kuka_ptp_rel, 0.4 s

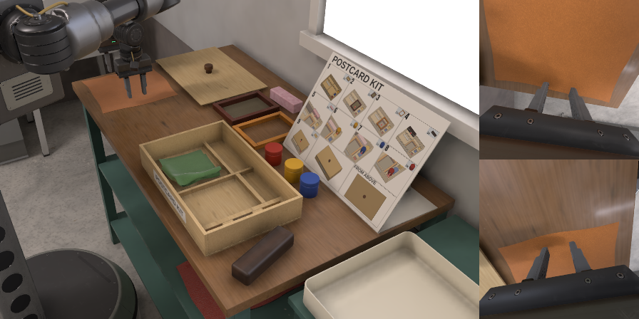R joints 92 -7 -116 83 -64 5 111, 489 22 38, 0 0 -100, -94 35 0, 40. L joints 96 22 -125 86 -58 8 44, 567 228 37, 0 0 -100, -94 35 0, 40. Torso joints 736. Base. Camera -414 -1212 842, 61 53 -59, 65 -76 0

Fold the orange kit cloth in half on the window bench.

R: PTP_REL {A1 -0.47, A2 -0.04, A3 -0.26, A4 -0.26, A5 0.24, A6 -0.33, A7 -0.18}
L: PTP_REL {A1 -0.46, A2 -0.05, A3 -0.01, A4 0.05, A5 0.21, A6 -0.44, A7 0.12}
